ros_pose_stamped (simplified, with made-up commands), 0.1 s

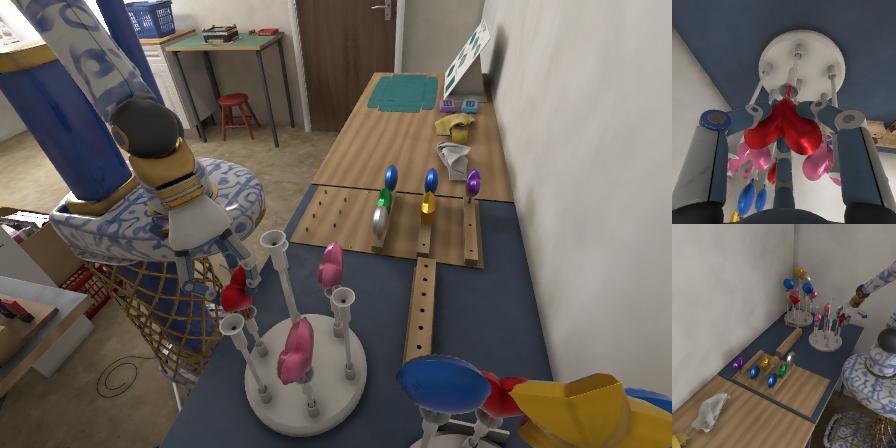R 340 -255 203, 34 -21 -92, 56 83 2, 36, tips 0 -24 147, 21 12 146, -25 15 147. Base. Camera 601 -533 600, -23 73 -64, 97 24 -7
pose: {position: {x: 0.3395, y: -0.2551, z: 0.2031}, orientation: {x: 0.288, y: 0.936, z: -0.052, w: 0.197}}
gripper: {position: 0.0356}
thumb: {thumb_x: 0.0000, thumb_y: -0.0241, thumb_z: 0.1465}
index: {index_x: 0.0210, index_y: 0.0123, index_z: 0.1461}
middle: {middle_x: -0.0251, middle_y: 0.0145, middle_z: 0.1467}
base: {forward: 0.0000, left: 0.0000, turn_left: 0.000}

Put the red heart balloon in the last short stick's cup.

pose: {position: {x: 0.3392, y: -0.2544, z: 0.2027}, orientation: {x: 0.289, y: 0.935, z: -0.051, w: 0.198}}
gripper: {position: 0.0332}
thumb: {thumb_x: 0.0000, thumb_y: -0.0242, thumb_z: 0.1455}
index: {index_x: 0.0202, index_y: 0.0132, index_z: 0.1460}
middle: {middle_x: -0.0221, middle_y: 0.0124, middle_z: 0.1457}
base: {forward: 0.0001, left: 0.0001, turn_left: 0.000}
